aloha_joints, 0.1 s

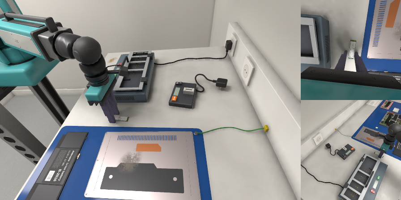R joints 27 90 42 0 -90 -23, 549 -257 12, 0 0 -100, -7 -100 0, 30. Torso joints 663. Camera 793 -651 460, -17 72 -67, 99 12 -12
[0.475, 1.565, 0.042, -0.001, -1.566, -0.408, 0.23, 0.663]

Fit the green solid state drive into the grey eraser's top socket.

[0.476, 1.564, 0.043, -0.001, -1.566, -0.413, 0.23, 0.663]
